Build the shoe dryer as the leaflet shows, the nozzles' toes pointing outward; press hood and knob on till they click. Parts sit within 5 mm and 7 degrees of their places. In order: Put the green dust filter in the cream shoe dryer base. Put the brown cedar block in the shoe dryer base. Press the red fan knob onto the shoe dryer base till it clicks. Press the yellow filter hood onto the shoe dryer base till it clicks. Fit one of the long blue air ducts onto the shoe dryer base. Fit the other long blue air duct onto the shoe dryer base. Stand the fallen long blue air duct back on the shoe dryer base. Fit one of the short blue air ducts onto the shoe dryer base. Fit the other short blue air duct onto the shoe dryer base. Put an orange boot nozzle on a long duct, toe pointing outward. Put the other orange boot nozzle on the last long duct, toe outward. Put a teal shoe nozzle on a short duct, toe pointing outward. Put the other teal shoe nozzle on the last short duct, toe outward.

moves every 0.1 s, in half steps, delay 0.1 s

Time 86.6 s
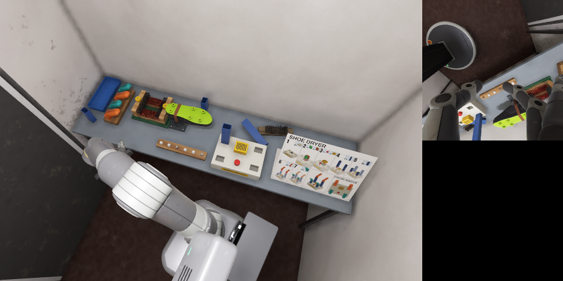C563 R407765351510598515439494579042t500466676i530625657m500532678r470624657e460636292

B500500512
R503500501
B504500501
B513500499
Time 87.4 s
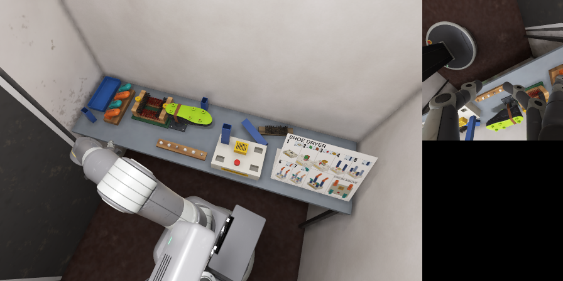C563 R395765354509598516436494577042t500466676i530625657m500532678r470624657e451635294

B556500500
B561500500
B565500500
B567500499
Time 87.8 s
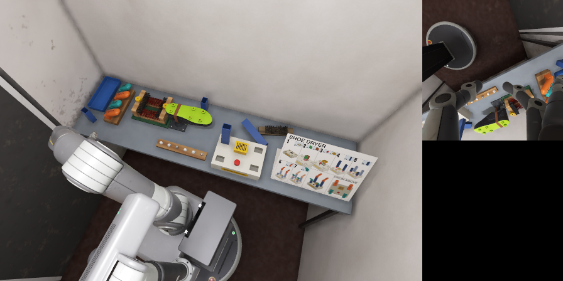C563 R373765365509598516437494577042t500466676i530625657m500532678r470624657e430635305

B567500499
B566500499
B564500500
B559500500
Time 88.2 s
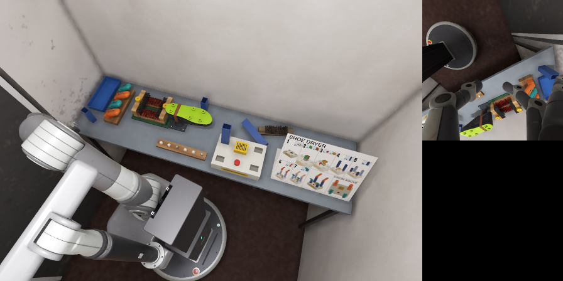C563 R347765379510598516437494577042t500466676i530625657m500532678r470624657e404635319

B553500500
B546500500
B539500500
B530500500
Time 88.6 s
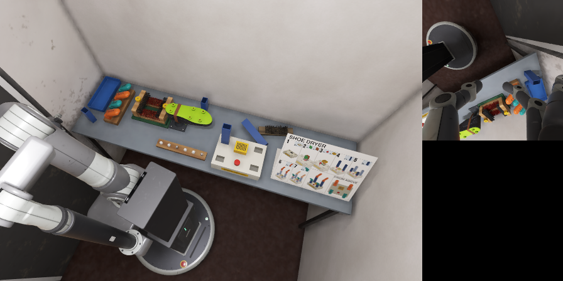C563 R327765390510598515437494577042t500466676i530625657m500532678r470624657e383635330

B520500500
B509500500
B502500497
B499500492
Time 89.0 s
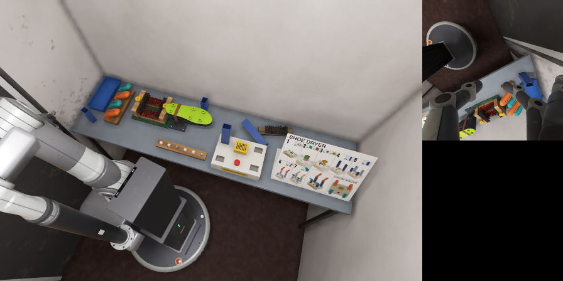C563 R320765393510598515437494577042t500466676i530625657m500532678r470624657e374636334

B499500484
B500500476
R501500502 B500500469
B500500462
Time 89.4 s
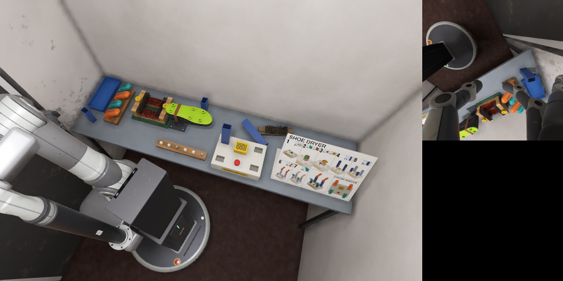C563 R325765398511598515441494581042t500466676i530625657m500532678r470624657e375635336

B500500456
R501500502 B500500449
B500500443
B500500438
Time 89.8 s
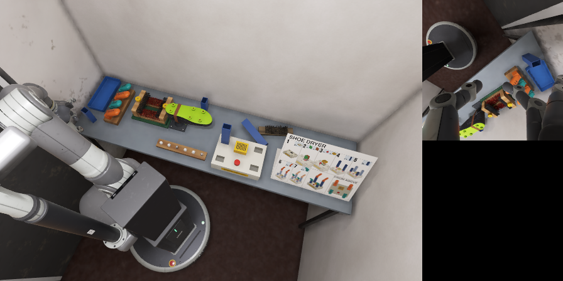C563 R337765411513598513453494588042t500466676i530625657m500532678r470624657e378635342

B500500434
B500500429
B500500425
B500500423
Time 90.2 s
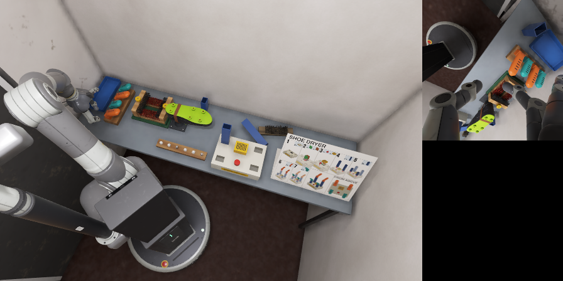C563 R358765426515598510473494596042t500466676i530625657m500532678r470624657e383635349

B500500421
B500500419
R502500501 B500500417
B500500417
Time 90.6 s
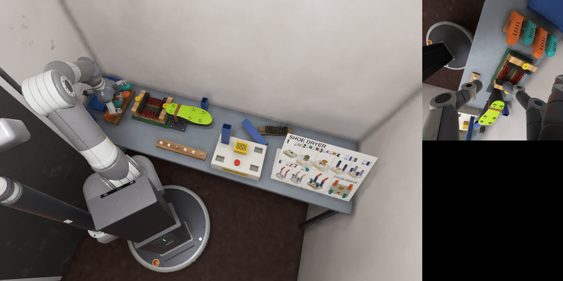C563 R385765437517598506497494600042t500466676i530625657m500532678r470624657e391635357

R501500498500502500500 B500500417
B500500419
B500500420
B500500423
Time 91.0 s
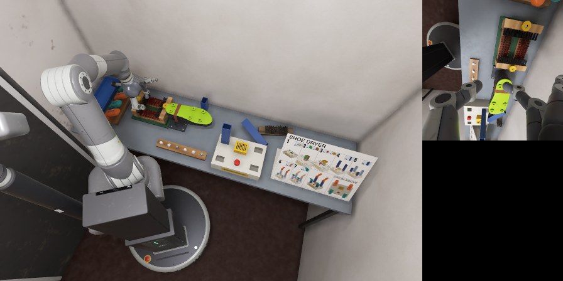C563 R416765442518598502523494597042t500466676i530625657m500532678r470624657e401636363

B500500426
B500500430
B500500434
B500500440
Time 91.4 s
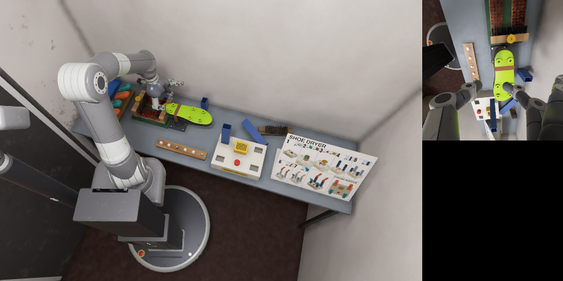C563 R443765439518598498544494590042t500466676i530625657m500532678r470624657e411636366

B500500445
B500500451
B500500457
R498500502 B500500464
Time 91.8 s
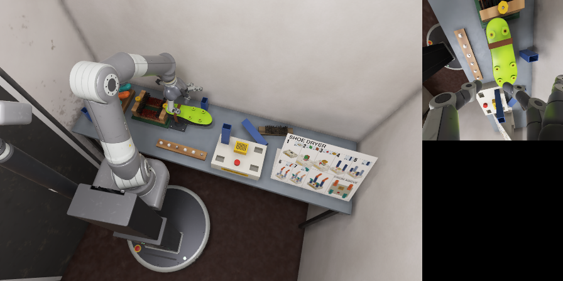C563 R462765433517598495558494581042t500466676i530625657m500532678r470624657e419635366

B500500471
B500500478
B500500486
R498498500500498500500 B500500493
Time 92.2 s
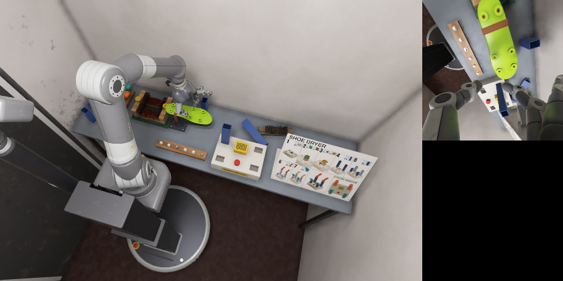C563 R471765430517598493564494576042t500466676i530625657m500532678r470624657e423636366

hold
hold
hold
Rt500495502i500498502m500505502r500498502
Rt500478506i500489509m500520504r500489509
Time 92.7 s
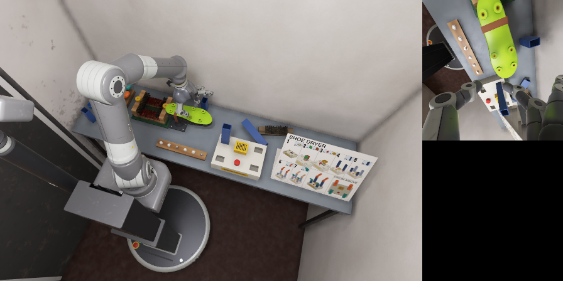C563 R472765429517598493564494576042t500466676i530625657m500532678r470624657e424635366

Rt500462505i500478515m500541504r500477516
Rt500451499i500471517m500545499r500472517
Rt500463496i500477512m500538495r500477512
hold
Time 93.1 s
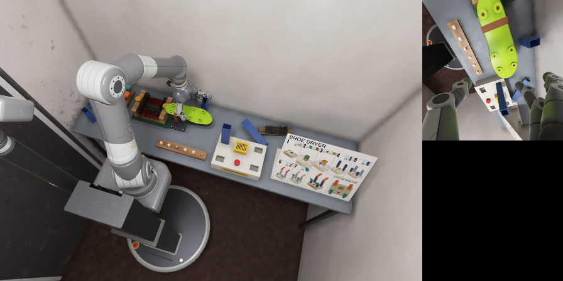C563 R472765429517598493564494576113t500433682i530604672m500569683r470604672e424635366

Rt500486496
hold
Rt500498499i500497501m500499500r500497501
R515496503502502498500t500510499i500489500m500490500r500489500
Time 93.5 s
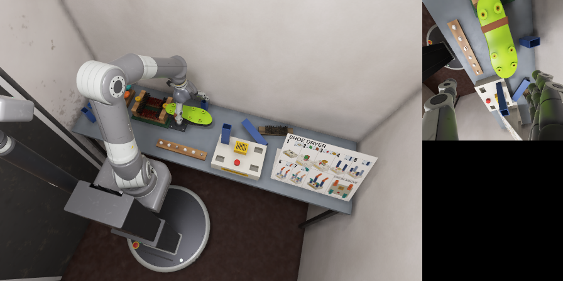C563 R472765430517598493564494576152t500408677i530591678m500590678r470591678e424635366

R536492504503504495500t500512499i500488500m500488500r500487500
R566504510503508493500t500509499i500490500m500489500r500489500
R591526515504512491500t500508499i500489500m500489500r500489500
R604542518506512489500t500507500i500489500m500489500r500488500
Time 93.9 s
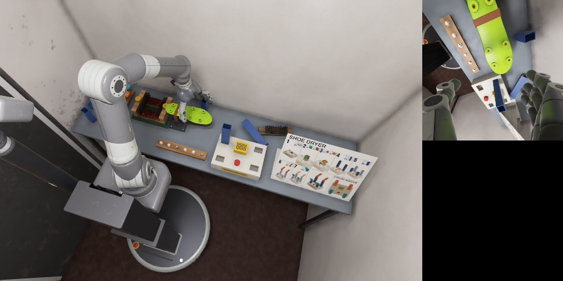C563 R480765431520598494566491574135t500419676i530578678m500577678r470577678e425637368

R608546517507512486500t500507500i500489500m500489500r500489500
R606548516507512484500t500507500i500489500m500489500r500489500
R604550516505512485500t500507500i500489500m500489500r500488500
R604554518505512487500t500508500i500489500m500489500r500488500
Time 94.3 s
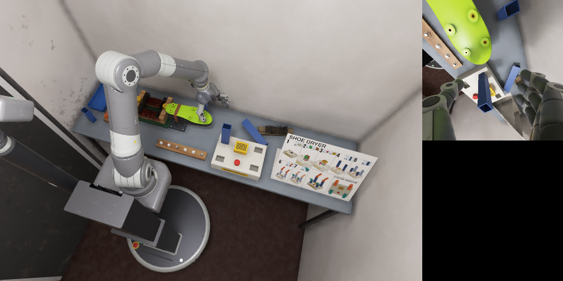C563 R503775434528596495572482567114t500427676i530565678m500564678r470564678e431644384

R604556518505512487500t500509500i500489500m500489500r500488500
R600562517505512485500t500510500i500489500m500489500r500488500
R596568516505510485500t500510500i500489500m500488500r500488500
R587576516505508487500t500511500i500488500m500489500r500495500
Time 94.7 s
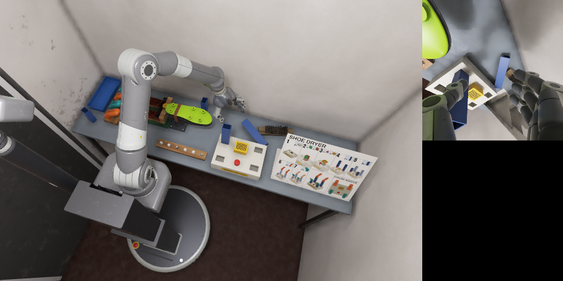C563 R526787438536593494576474559091t500436677i530551678m500550678r470549678e440657399

R581584515505508487500t500511500i500495500m500495500r500495500
R568592512504506489500t500510500i500495500m500496500r500496500
R551600509502504491500t500511500
R532588505503504493500t500506500i500499500m500499500r500499500
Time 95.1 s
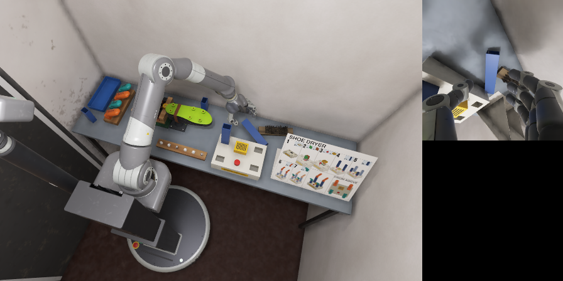C563 R544805441543590493577467554070t500448677i530542679m500541679r470541678e450675412

R513568503t500508498i500494499m500494499r500494499
R502538502t500504500i500499500m500499500r500499500
R500514500t500508498i500496499m500496499r500496499
Rt500502500i500501500m500502500r500502500
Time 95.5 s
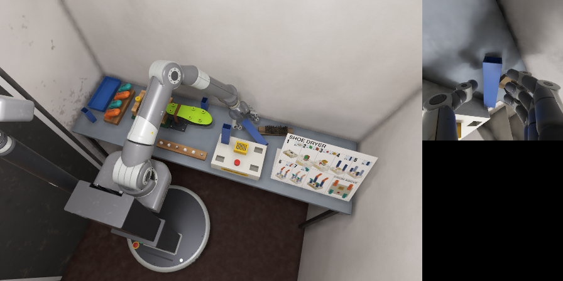C563 R548821442546589492578464552057t500457676i530538678m500537678r470537678e454688417

hold
Ri500502500
hold
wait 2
R504514499
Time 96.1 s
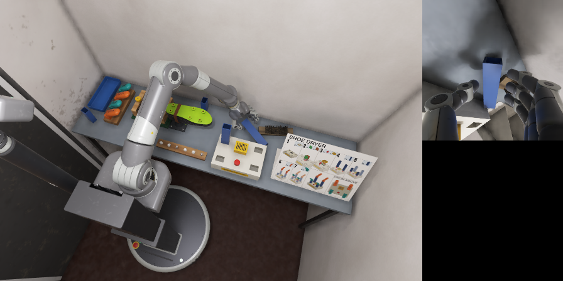C563 R548821442546589493577464552057t500459676i530539678m500539678r470539678e454688417

R508528498
R512532499
R512528499
R512526497
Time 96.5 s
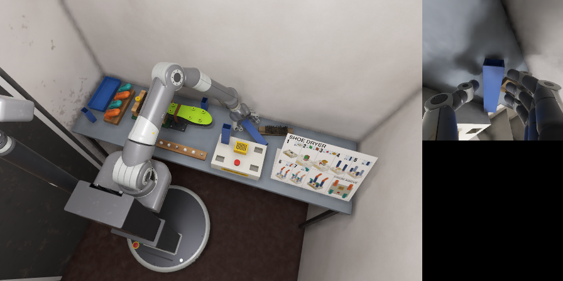C563 R550825442546589493577464552057t500459676i530539678m500539678r470539678e457692418

R512524497
R508514498
hold
hold
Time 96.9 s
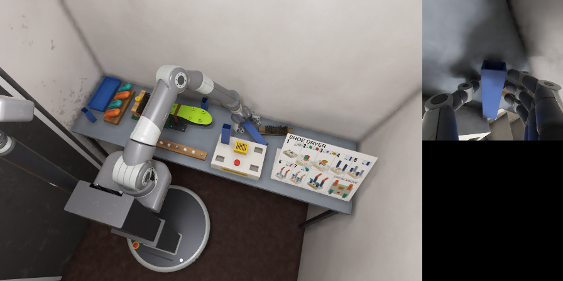C563 R552830441546589493577464552056t500460675i530539678m500539678r470539678e459696419

Rt500508500i500492500m500492500r500492500
Rt500502500i500499500m500499500r500499500
Rt500512498i500494499m500494499r500494499
Rt500522494i500488498m500488498r500489498
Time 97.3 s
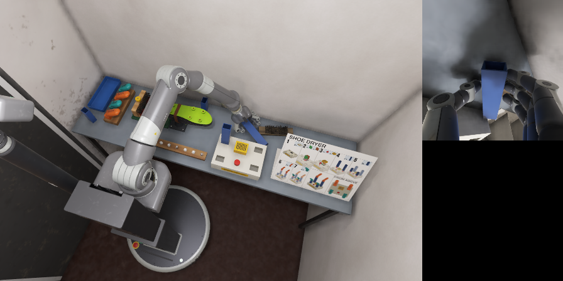C563 R552830441546589493577464552049t500463675i530535678m500535678r470535678e459696419

Rt500530490i500483496m500483496r500484496
Rt500525491r500486497
R500496502t500527490i500483496m500483496r500484497
R500492502i500482496
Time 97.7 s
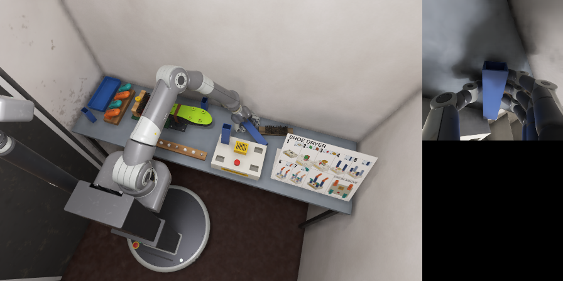C563 R552830441546589493577464552038t500470674i530532677m500532677r470531677e459696419

R501486504r500485496
R499480506500498500500
R500482508
R499490504t500526491i500484496m500484496
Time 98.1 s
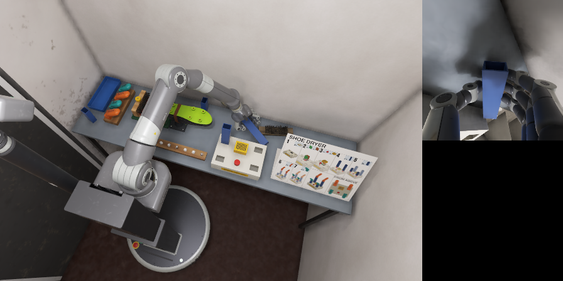C563 R552827442546589494577464553038t500470674i530532678m500531678r470531678e459694418

hold
hold
R500490500502500500500t500525491m500485496r500486496
R498480500
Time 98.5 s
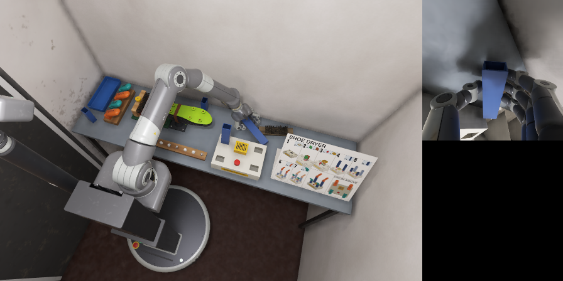C563 R552826443546589494577464553038t500470675i530532678m500531678r470530678e459694418

R496468499503498497500
R494458499505498497500t500524491i500485496m500486496r500487496
R494438499511498495500
R495422497517496494500
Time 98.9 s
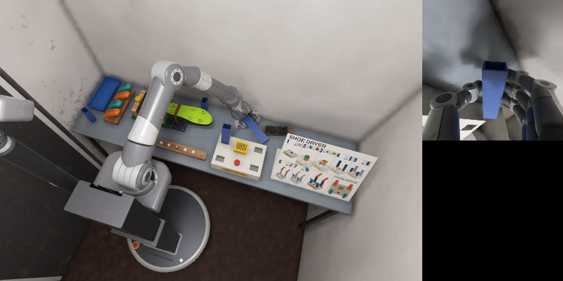C563 R551818443548588498576460552038t500470675i530532678m500531678r470530678e457687416

R496416493523498493500
R499418488527500492500
R504420483531504491500
R507422478535508490500
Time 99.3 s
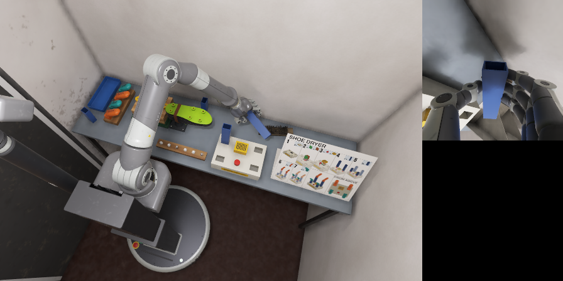C563 R551800441553584515572447544038t500470675i530532678m500531678r470530678e455670406

R513428475538512488500
R514434472540516485500
R516444472540518485500
R517450468542520487500
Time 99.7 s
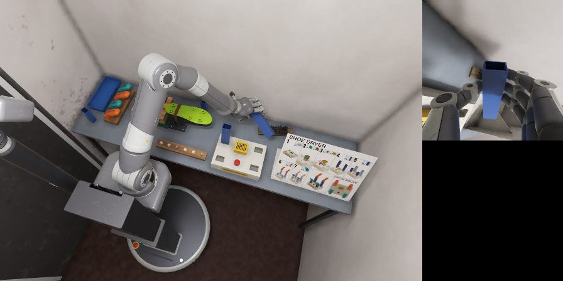C563 R554784436563571531569430518038t500470675i530532678m500531678r470530678e456657392

R519458457543518491500
R516462451544516495500
R513472446546510502500e542486442
R508482443544504507500
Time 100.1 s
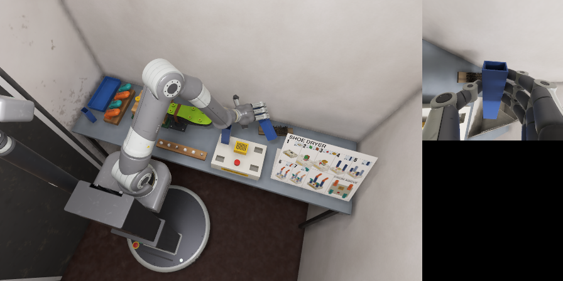C563 R558775427572554543565426485038t500470675i530532678m500531678r470530678e461651381

R503492440543498511500
R501498438542496513500
R499504439540490516500
R497510439539486518500
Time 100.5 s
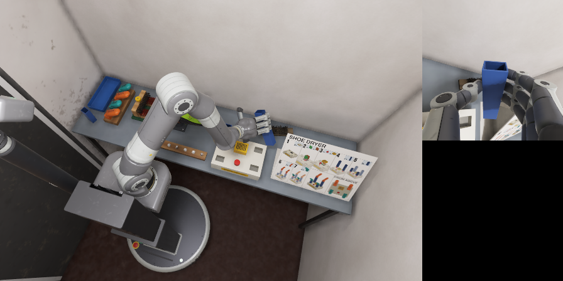C563 R558772414568544559571440463038t500470675i530532678m500531678r470530678e472650366

R496516435537480521500
R495520431538476522500
R495522429538472522500
R495524429538470522500
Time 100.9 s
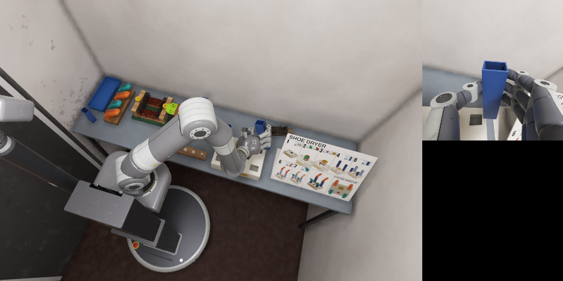C563 R557775401552533579584464460038t500470675i530532678m500531678r470530678e488657349

R495524438533472519500
R495522450526478515500e552564437
R495520466519486510500e536550459
R496520482510492506500
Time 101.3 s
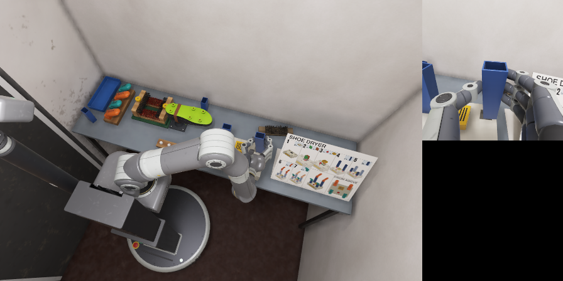C563 R555779389533519593594484470038t500470675i530532678m500531678r470530678e501670332

R498512492505496503500
R499504496
hold
R500500500
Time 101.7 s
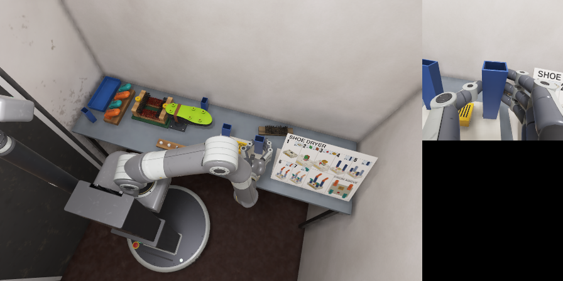C563 R554781387530516594595487472038t500470675i530532678m500531678r470530678e504675328

hold
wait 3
R502504508
R501510516502500500500
R502510518
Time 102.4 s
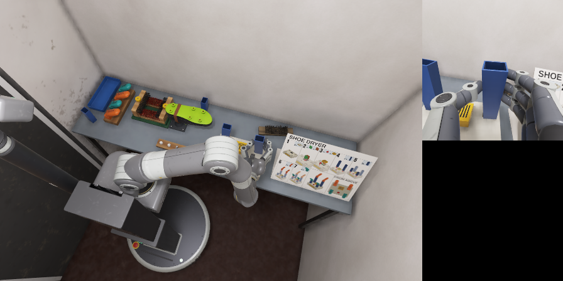C563 R555782388530516594595487472038t500470675i530532678m500531678r470530678e505676329

R503506514
hold
R500504502
R500506500
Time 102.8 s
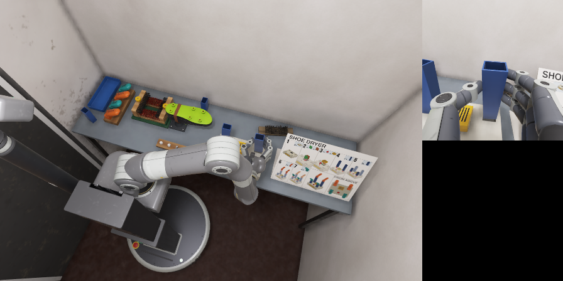C563 R555783391530516594595487472038t500470675i530532678m500531678r470530678e506678330

R500508500
R498506498
R495502497
R495500497
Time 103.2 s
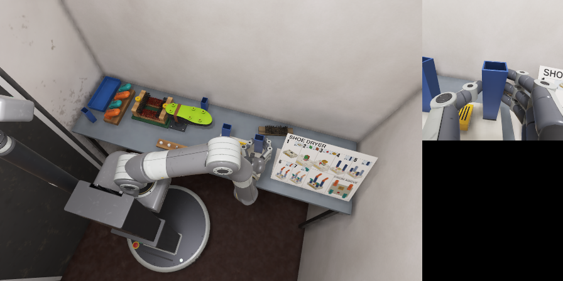C563 R555785390530516594595487472038t500470675i530532678m500531678r470530678e507679330

R498500498
R500504502498500502500
R505504505497500505500
hold
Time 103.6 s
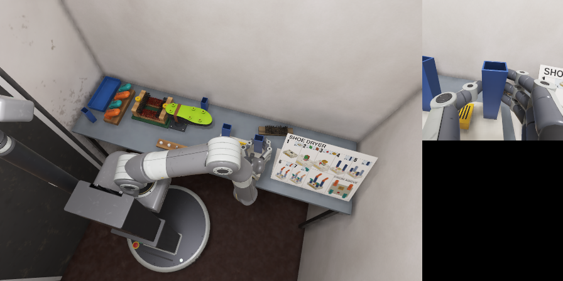C563 R555785390530517594595488472038t500470675i530532678m500531678r470531678e507679330

R500500502
hold
hold
R505502505495500505500
R512504508492500508500
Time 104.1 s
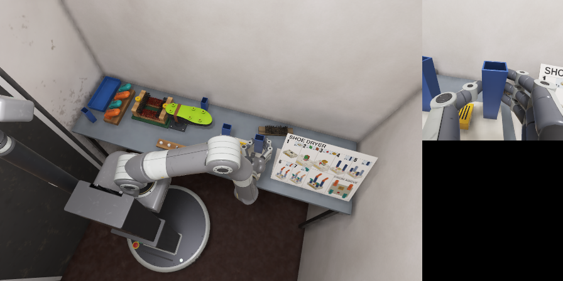C563 R555785391530518594595488472038t500470675i530532678m500531678r470531678e506679331

R515504511492500510500
R515506511492502510500
R512508508494500510500
R510510506493500508500
